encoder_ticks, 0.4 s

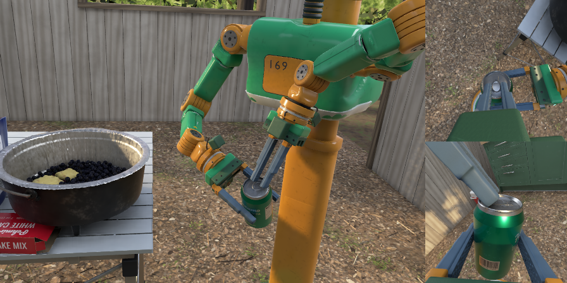R joints 5 32 -38 102 -88 51 -50, 275 41 77, 3 92 -39, 88 -21 -43, 64. L joints 118 24 -126 141 -117 51 -61, 292 39 151, 28 -23 -93, -13 -97 20, 15. Torso joints 735. Camera 925 361 508, -76 -54 -37, -60 80 5
2102,2408,1616,3205,1046,2633,1484,64,3387,2325,613,3654,714,2634,1352,15,735

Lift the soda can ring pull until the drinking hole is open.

2104,2408,1617,3206,1047,2633,1488,55,3375,2321,610,3656,697,2638,1365,15,735
